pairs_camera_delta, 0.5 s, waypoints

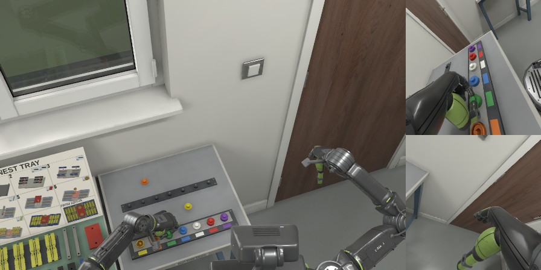R 410 121 1650, 0 62 78, -8 -78 62, 96, tips 15 -12 123, 21 106 124, 4 106 125, -13 107 122, -28 104 102. L -127 376 1725, 4 60 80, -82 48 -31, 3, tips 17 -33 106, 18 -58 108, 6 -45 63, -11 -43 56, -22 -42 51. Base. Camera 2406, 0 -62 -78

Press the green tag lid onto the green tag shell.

R: position x=+0 y=+0 z=+0 | L: position x=-2 y=-11 z=-8 rotation rx=+0.0 ry=-0.1 rz=-0.1 grip=+12 thumb thumb_x=+0 thumb_y=+8 thumb_z=+0 index index_x=-1 index_y=-8 index_z=+0 middle middle_x=+0 middle_y=+0 middle_z=+7 ring ring_x=+0 ring_y=+3 ring_z=+8 little little_x=+0 little_y=+1 little_z=+5 | base forward=+0 left=+0 turn_left=+0.0
